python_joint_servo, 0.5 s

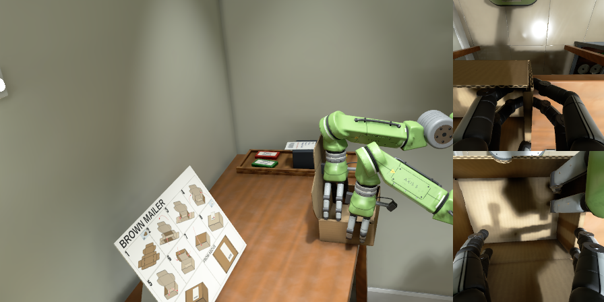R joints -23 26 53 27 51 -132 -17, 588 31 854, 1 5 -100, 2 100 5, 126, tips 18 -74 146, 18 82 143, -18 81 143, -18 -74 147. L joints -11 -4 44 81 55 -143 -26, 521 119 804, 18 -1 -98, 4 100 0, 6, tips 19 9 144, 18 -13 145, -18 -11 145, -18 10 144. Torso joints 616. Base. Camera 374 1415 1638, 34 -86 -38, -94 -32 -12
right.servo_j([-0.404, 0.460, 0.919, 0.474, 0.884, -2.298, -0.295])
right.gripper.move(0.126)
right.move_thumb(0.018, -0.074, 0.146)
right.move_index(0.018, 0.082, 0.143)
right.move_middle(-0.018, 0.081, 0.143)
right.move_ring(-0.018, -0.074, 0.147)
left.servo_j([-0.192, -0.071, 0.761, 1.413, 0.953, -2.498, -0.446])
left.gripper.move(0.006)
left.move_thumb(0.019, 0.009, 0.144)
left.move_index(0.018, -0.013, 0.145)
left.move_middle(-0.018, -0.011, 0.145)
left.move_ring(-0.018, 0.010, 0.144)
torso.move(0.616)
base.move(0.000, 0.000, 0.000)

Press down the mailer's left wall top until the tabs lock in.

right.servo_j([-0.419, 0.480, 0.871, 0.460, 0.830, -2.284, -0.287])
right.gripper.move(0.124)
right.move_index(0.018, 0.063, 0.150)
right.move_middle(-0.018, 0.065, 0.150)
right.move_ring(-0.018, -0.073, 0.147)
left.servo_j([-0.192, -0.069, 0.767, 1.410, 0.959, -2.505, -0.441])
left.gripper.move(0.000)
left.move_thumb(0.019, 0.006, 0.142)
left.move_index(0.018, -0.010, 0.143)
left.move_middle(-0.018, -0.001, 0.140)
left.move_ring(-0.018, -0.001, 0.138)
torso.move(0.615)
